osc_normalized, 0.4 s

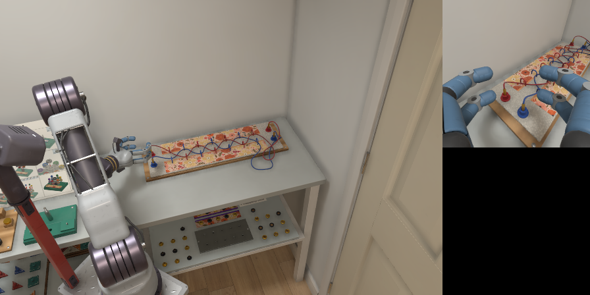R 740 320 143, 98 0 -22, 0 -100 1, 59, tips 18 -37 138, 18 37 138, -18 37 138, -18 -37 138. Camera -12 -548 1082, 62 41 -66, 51 -86 -5

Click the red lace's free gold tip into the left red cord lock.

[-0.175, -0.073, 0.078, 0.003, 0.043, -0.273, -0.45, 0.000, -0.092, 0.026, 0.000, 0.087, 0.030, 0.000, 0.088, 0.029, 0.000, -0.088, 0.029]
